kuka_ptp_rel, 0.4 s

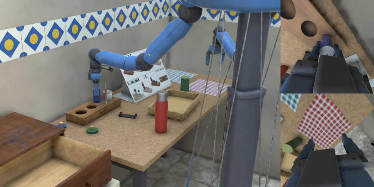R joints 5 24 90 0 -105 -2, 603 -260 179, 17 -1 -99, -5 -100 0, 94. L joints 41 34 61 0 -96 33, 499 580 112, 0 0 -100, 96 -28 0, 45. Torso joints 754. Base. Camera -1453 1012 866, 88 -32 -36, -34 -94 0

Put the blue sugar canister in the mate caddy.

R: PTP_REL {A1 0.02, A2 0.02, A3 -0.05, A4 0.01, A5 0.02, A6 -0.01}
L: PTP_REL {A1 -0.08, A2 0.11, A3 -1.99, A4 -0.01, A5 1.88, A6 0.08}
L: GRIP(35.3)
